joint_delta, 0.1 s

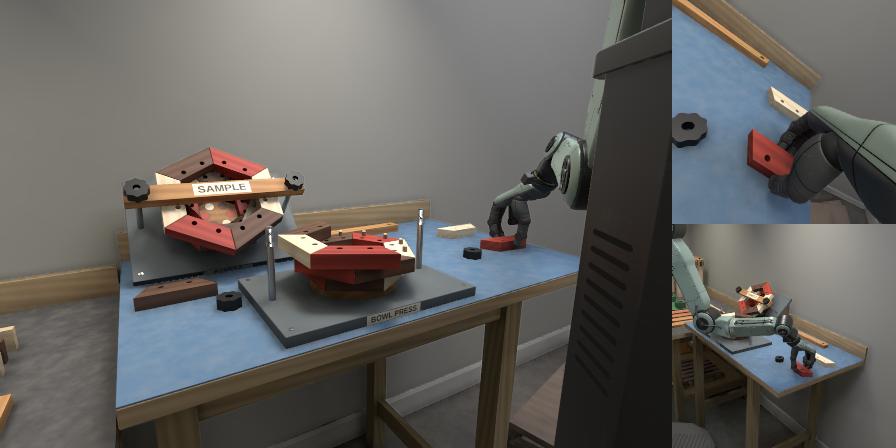R joints 13 18 83 26 -74 -45, 666 -34 24, 0 0 -100, 86 51 0, 38, tips 19 27 148, 31 84 150, 8 84 150, -13 49 76. Torso joints 689. Base. Camera -355 251 281, 96 17 -22, 17 -99 -1

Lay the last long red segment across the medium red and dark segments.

R487484551485478536485t504540486i498477493m499480492r500500497
